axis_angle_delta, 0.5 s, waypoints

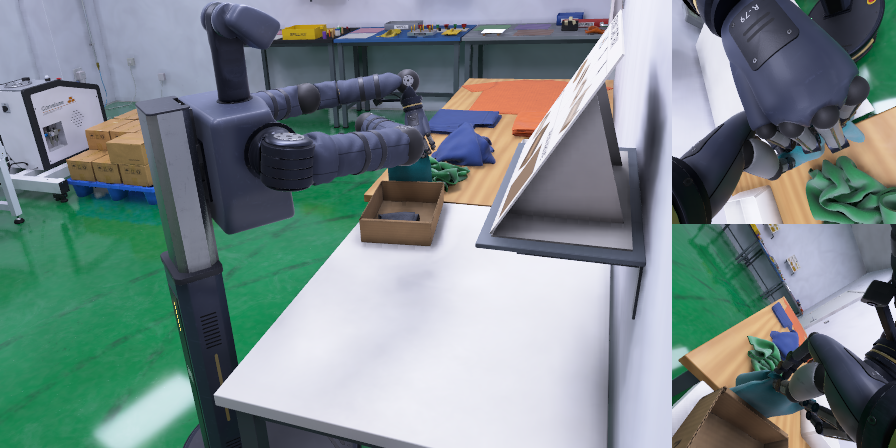R 608 242 960, 47 7 -88, 57 74 36, 4, tips 15 33 125, 22 51 126, 4 52 126, -13 47 122, -28 49 109. L 671 181 959, 42 12 -90, 57 74 36, 5, tips 13 -30 125, 21 -49 125, 4 -51 125, -13 -47 122, -28 -49 109. Base. Camera -355 -1296 1575, 40 81 -42, 88 -47 -8

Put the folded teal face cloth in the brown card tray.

right position: -6.6 -7.0 -6.5; rotation: 0.28 0.96 -0.07 11.2; gripper: 0.0; thumb: 0.2 1.5 -0.5; index: -0.2 -0.8 -0.4; middle: 0.0 -0.5 -0.3; ring: 0.0 0.0 0.0; little: 0.0 0.0 0.0
left position: -6.6 -6.9 -6.5; rotation: 0.30 0.95 -0.08 11.4; gripper: 0.0; thumb: 0.3 -1.7 -0.5; index: -0.1 0.7 -0.3; middle: 0.0 0.4 -0.2; ring: 0.0 0.0 0.0; little: 0.0 0.0 0.0
base: 0.0 0.0 0.0
